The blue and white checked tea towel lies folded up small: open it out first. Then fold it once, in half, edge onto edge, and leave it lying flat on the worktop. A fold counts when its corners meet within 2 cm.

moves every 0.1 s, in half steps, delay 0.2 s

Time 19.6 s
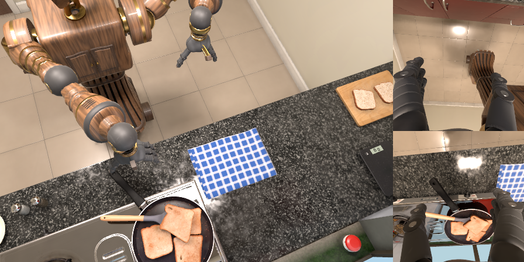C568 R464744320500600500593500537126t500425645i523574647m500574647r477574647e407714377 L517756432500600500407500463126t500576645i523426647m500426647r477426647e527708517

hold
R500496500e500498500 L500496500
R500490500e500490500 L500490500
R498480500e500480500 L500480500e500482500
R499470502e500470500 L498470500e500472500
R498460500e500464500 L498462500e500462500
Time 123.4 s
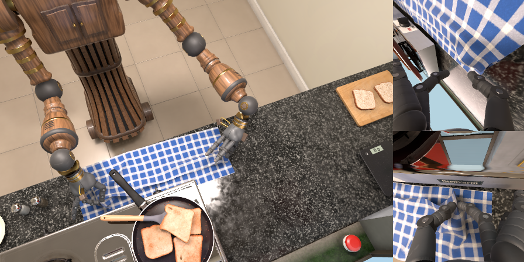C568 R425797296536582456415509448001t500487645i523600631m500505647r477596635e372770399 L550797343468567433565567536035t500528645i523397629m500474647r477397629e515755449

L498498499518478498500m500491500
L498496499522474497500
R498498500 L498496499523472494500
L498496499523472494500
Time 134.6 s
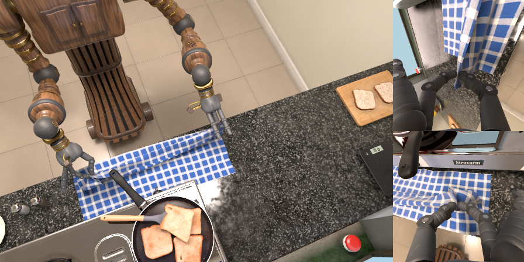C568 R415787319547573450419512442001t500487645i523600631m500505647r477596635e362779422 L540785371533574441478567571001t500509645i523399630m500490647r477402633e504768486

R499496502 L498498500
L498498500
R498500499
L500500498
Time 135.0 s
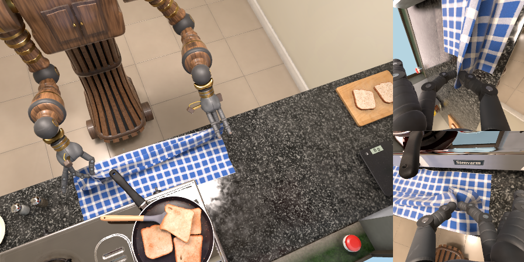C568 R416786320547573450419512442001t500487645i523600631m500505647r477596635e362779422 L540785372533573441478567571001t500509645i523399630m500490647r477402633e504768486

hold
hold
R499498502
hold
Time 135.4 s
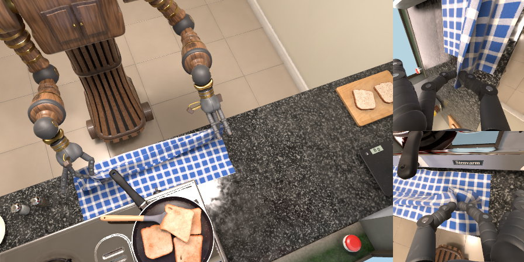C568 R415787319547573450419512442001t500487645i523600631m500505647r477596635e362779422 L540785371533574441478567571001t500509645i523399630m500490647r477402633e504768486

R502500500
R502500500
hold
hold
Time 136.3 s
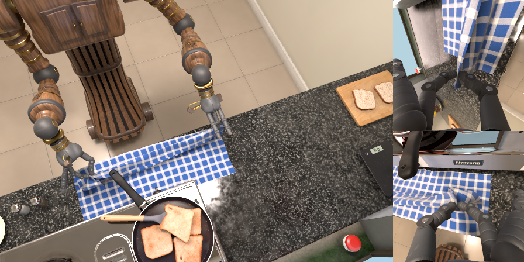C568 R416787319547573450419512442001t500487645i523600631m500505647r477596635e362779422 L541785371533573441478567571001t500509645i523399630m500490647r477402633e504768486

R506522490503500503500 L513546452
R509524487503502503500 L511546462
R511524487505502503500 L510544475500500498500
R510520489 L505538488
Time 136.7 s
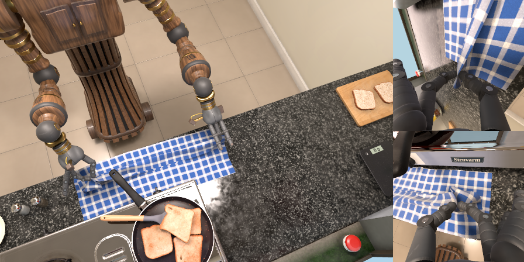C568 R417792317545575451419512443001t500487645i523600631m500505647r477596635e363779421 L543795360534571439478569569001t500509645i523399630m500490647r477402633e496772475

R506518492502500501500 L499532502
R502516493502502501500 L493528512
R502510493 L492524516
R501506498 L496518516
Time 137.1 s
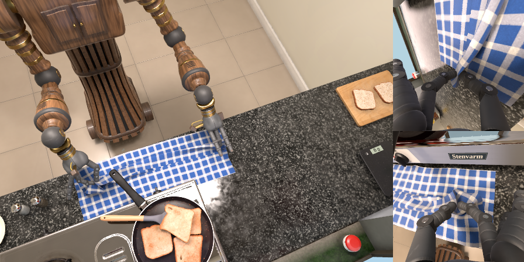C568 R419796314544577453418512444001t500487645i523600631m500505647r477596635e365778418 L544803359534571438479570569001t500509645i523399630m500490647r477402633e494773475

R500504500500500502500 L497510505
hold
L499502496
R498500499 L500500498
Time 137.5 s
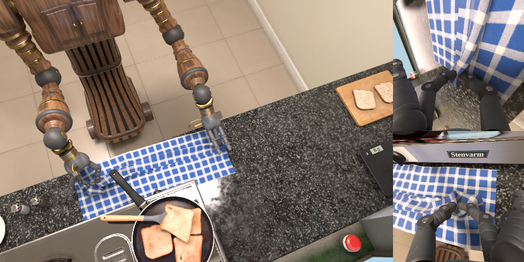C568 R419798314543577453418512444001t500487645i523600631m500505647r477596635e365778418 L543806361534571438479570568001t500509645i523399630m500490647r477402633e492774477

hold
hold
hold
L500500502
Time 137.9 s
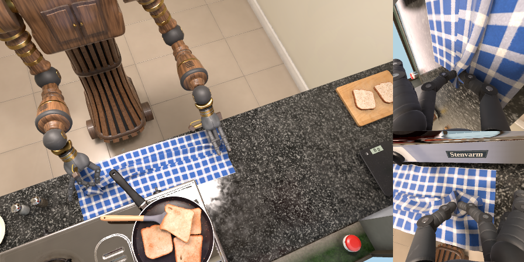C568 R419798314543577453418512444001t500487645i523600631m500505647r477596635e365778418 L543806361534571438479570568001t500509645i523399630m500490647r477402633e492774476

L499502502
hold
hold
L500498500
hold
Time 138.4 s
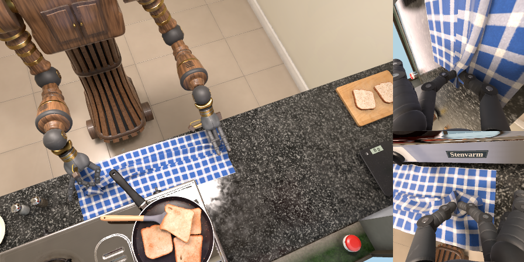C568 R419798314543577453418512444001t500487645i523600631m500505647r477596635e365778418 L543807361534571438479570569001t500509645i523399630m500490647r477402633e492774476

Lm500500499r500496496
L500498498t500506500m500495500
L499494496t500517501i500499499m500485501
L501494496t500523500m500479500
L501494496t500522500m500481500
L501496498t500517499r500496496
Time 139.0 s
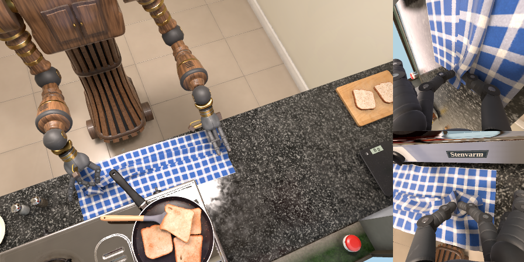C568 R419798314543577453418512444001t500487645i523600631m500505647r477596635e365778418 L543806360534571438479570568023t500519645i523398630m500479647r477402633e492774476

L501498498t500516500
L500496500t500515501
L499492502t500514501
L498488507t500512501r500496496
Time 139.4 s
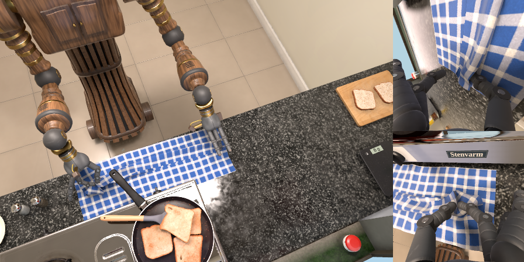C568 R419798314543577453418512444001t500487645i523600631m500505647r477596635e365778418 L543804359534571438479570568045t500530644i523398629m500467647r477402633e493774475

L494484510t500510501
L493478512
L491474513500498502500t500499500
L495476512499488511500t500494500
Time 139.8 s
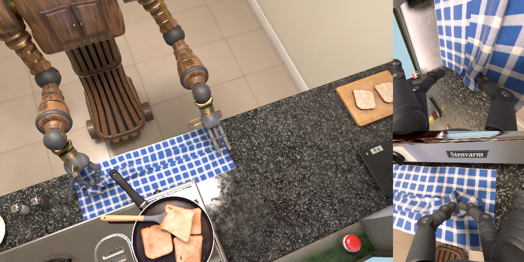C568 R419798314543577453418512444001t500487645i523600631m500505647r477596635e365778418 L542801361534571438479570569057t500541645i523398629m500467647r477403634e493774476

L499476506494478518500t500493500r500496497
L501476504493474520500t500494500
L501480504495472522500
L500484502496472524500r500496496
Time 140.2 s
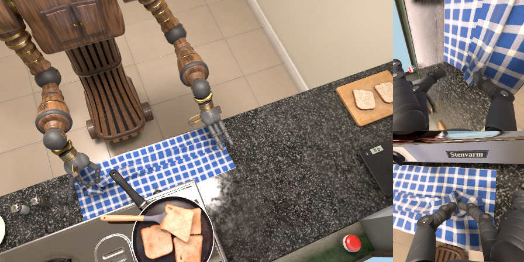C568 R419798314543577453418512444001t500487645i523600631m500505647r477596635e365778418 L541796363534573440465569563053t500538645i523398629m500467647r477402633e495773477

L500490500495474522500
L500496498495474522500r500496497
L497500497493472522500
L497502495493472522500
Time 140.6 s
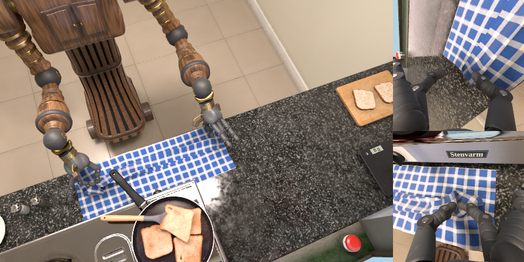C568 R419798314543577453418512444001t500487645i523600631m500505647r477596635e365778418 L542793363533577445439562549051t500535645i523398629m500467647r477401632e497772474

L499504494495474522500r500499499
L499502494495474522500
L499502494495474522500
L499502496496472524500
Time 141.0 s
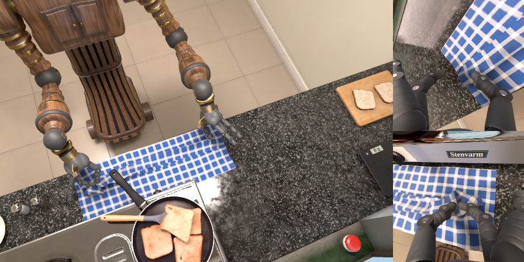C568 R419798314543577453418512444001t500487645i523600631m500505647r477596635e365778418 L541794362531580448420552531051t500535645i523398629m500467647r477397629e496772470

L499502496493472522500
L499502494493474522500
L497502495495474522500
L499502496495474522500
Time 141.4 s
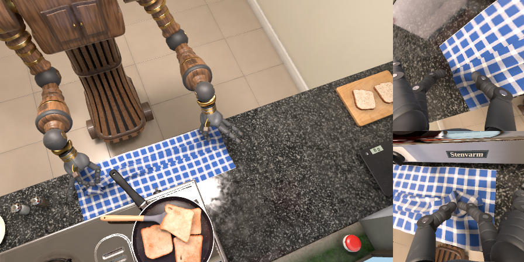C568 R419798314543577453418512444001t500487645i523600631m500505647r477596635e365778418 L541795361527582450408537511051t500535645i523398629m500467647r477398629e497771467

L499502496495474522500
R499498502 L497500497495472522500
L497500497493472522500
L501504496493474522500
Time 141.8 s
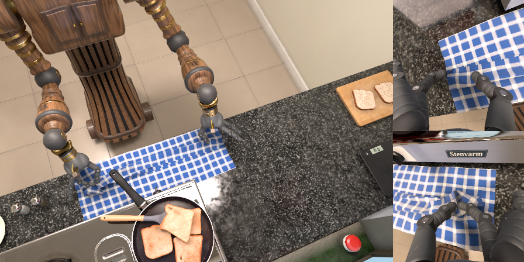C568 R418798314543577453418512444001t500487645i523600631m500505647r477596635e365778418 L540795360523585452403523493051t500535645i523398629m500467647r477398629e498770465

L502504493495474522500
L501502494495472522500
L497502497495474520500
L498500500497486513500
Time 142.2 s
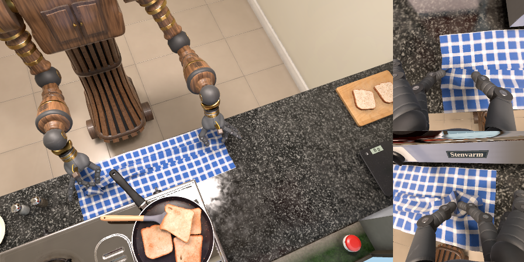C568 R419798314543577453418512444001t500487645i523600631m500505647r477596635e365778418 L540796358518586453405503469051t500535645i523398629m500467647r477398629e499769463

L498498500499496504500
hold
hold
L494508499t500504500m500496500
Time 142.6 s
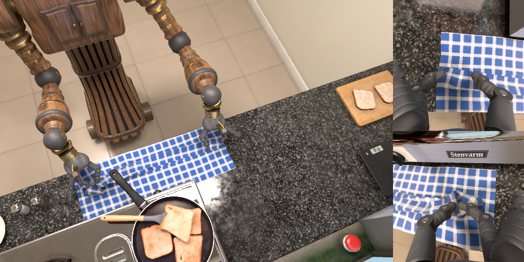C568 R419798314543577453418512444001t500487645i523600631m500505647r477596635e365778418 L540796358516587453407497463051t500535645i523398629m500467647r477398629e500769463

R500500500 L487516499501500498500t500512500m500487500
R500502500 L485522498t500514500m500486500
R500504500 L484524496t500512500
R500506500502502501500 L485524498
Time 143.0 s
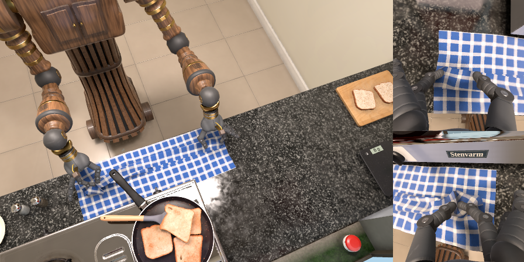C568 R419798314543577453418512444001t500487645i523600631m500505647r477596635e365778418 L538799358517587453407498463062t500540645i523398629m500460647r477398629e498770462

R500506500 L485522498
R500506500500502502500 L487518499
R500508502501502504500 L489516499m500499500
R500508502503502503500 L491512498
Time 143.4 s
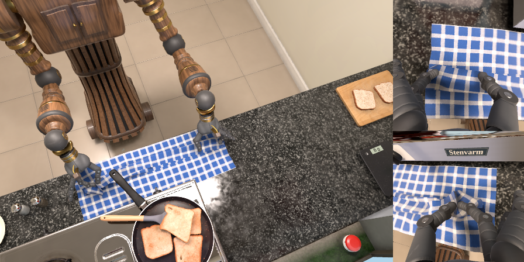C568 R419799314542578454417512445001t500487645i523600631m500505647r477596635e365778418 L535804357517587453407499463078t500549645i523398629m500453647r477398629e494772462

R500506500503502503500 L494510499
R500508500 L496508499
R502508500503502503500 L498506499
R503506495503502503500 L500502498
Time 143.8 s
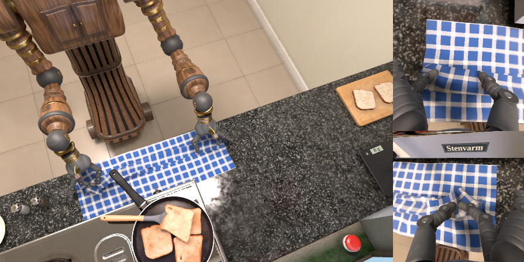C568 R419801314539580454416510447001t500487645i523600631m500505647r477596635e367777418 L533807357517587453407499463079t500549645i523398629m500452647r477398629e491773462

R503504489501502504500 L501502496
R504506484503502503500 L504500491
R508504482503502503500 L507500488
R507502480503502503500 L508500484
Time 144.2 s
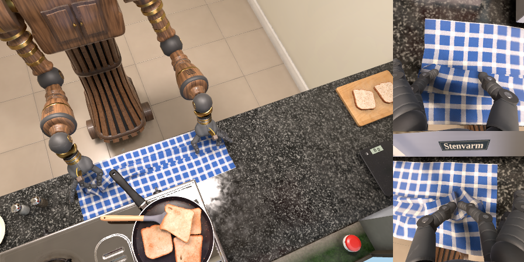C568 R420803312536582455415509448001t500487645i523600631m500505647r477596635e368777416 L534808356517587453407499463079t500549645i523398629m500452647r477398629e491773461

R509500477501502504500 L510500481
R509500477501502504500 L512500481
R508498475503502503500 L514500480
R508498475503502503500 L515500478
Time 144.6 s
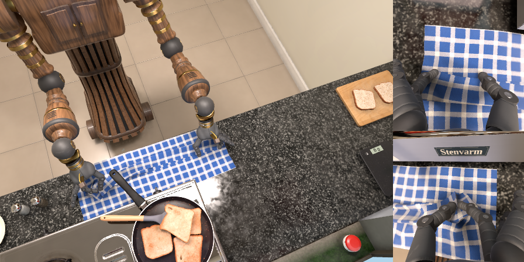C568 R421804308533583456414508449001t500487645i523600631m500506647r477596635e370775411 L536808352517587453407499463079t500549645i523398629m500452647r477398629e491772458

R510500475503502503500 L514500474
R510500475 L514500474
R509498477500502502500 L516498473
R507498480501502504500 L516498473
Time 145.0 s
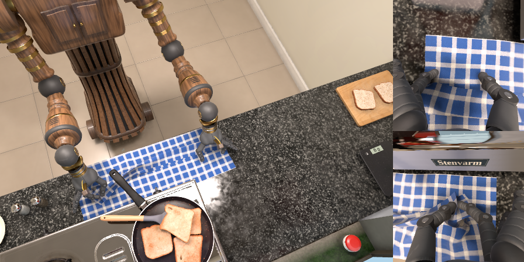C568 R424804302531585458413507451001t500487645i523600631m500506647r477596635e373772405 L539808347517587453407499463079t500549645i523398629m500452647r477398629e493770452

R507498478 L515498470
R505500478500502502500 L515498468
R505498480 L514498472
R506498484 L514498480
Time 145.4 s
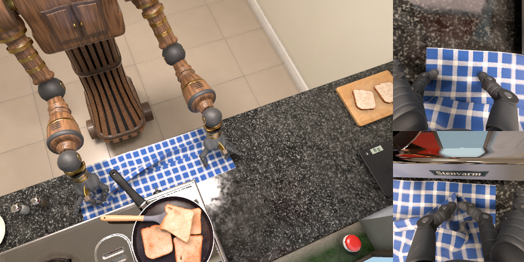C568 R426804296528586458412505452001t500487645i523600631m500506647r477596635e375769398 L543808340517587453407498463079t500549645i523398629m500452647r477398629e494765443

R505498488500500500500 L511498485
R503500495 L506498492
R502498500 L502500501
R502498500
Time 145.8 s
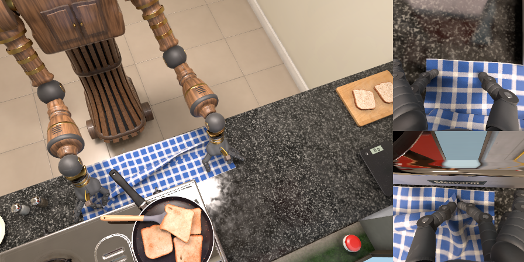C568 R427804294528586458412505452001t500487645i523600631m500506647r477596635e376767396 L545808336517587453407498463079t500549645i523398629m500452647r477398629e495763439

L500498502
hold
hold
L500494500
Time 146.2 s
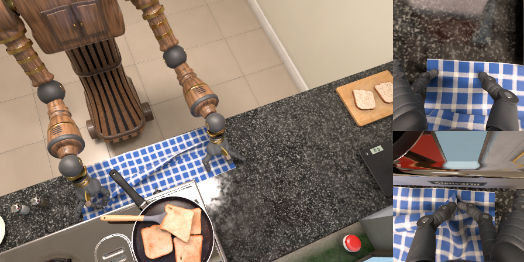C568 R427804293528586458412505452001t500487645i523600631m500506647r477596635e376767395 L546808336517587453407499463079t500549645i523398629m500452647r477398629e495763439

L500486502
R497498503 L504470516
R499496502 L510458531
R502498501 L515464544
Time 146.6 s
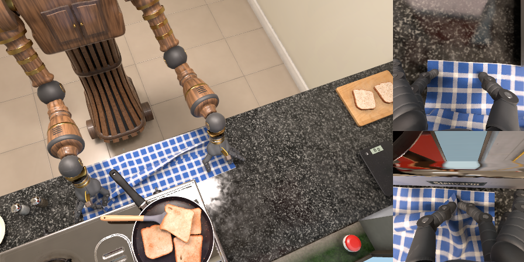C568 R426804294528586458412505452001t500487645i523600631m500506647r477596635e376767396 L546805337517587453407499463079t500549645i523398629m500452647r477398629e496763440

R504500499 L516476550
L513488554
L512494559
L510498559499500502500
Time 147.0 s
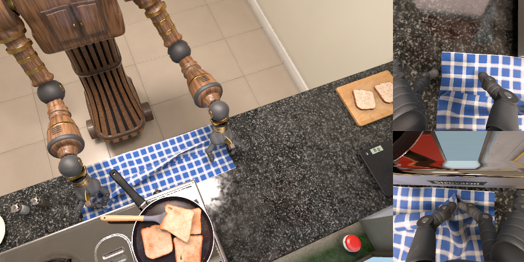C568 R427804293528586458412505452001t500487645i523600631m500506647r477596635e376767395 L549799348517587453407499463079t500549645i523398629m500452647r477398629e501765450

L508498556
L504498534
hold
hold
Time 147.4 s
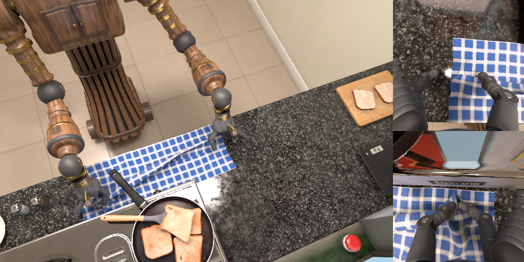C568 R427803294528586458412505452001t500487645i523600631m500506647r477596635e376767395 L551799359517586453407498463079t500549645i523398629m500452647r477398629e506766463

hold
hold
L499498502
R500496502
